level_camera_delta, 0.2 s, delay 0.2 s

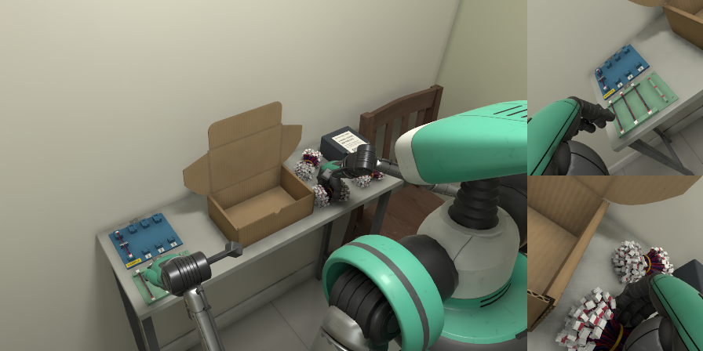R 214 884 966, 0 100 0, -46 0 89, 39, tips 15 18 124, 21 72 125, 4 71 125, -13 78 122, -27 77 109. L -157 775 532, 0 100 0, 56 0 -83, 96, tips 15 12 123, 21 -106 124, 4 -106 125, -13 -107 122, -28 -104 102. Base. Camera 1731, 1 65 76, 100 -2 0

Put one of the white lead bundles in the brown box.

R497454502499489498485t500511498i500493499m500499500r500497499l500500500 L500500500 B500500500
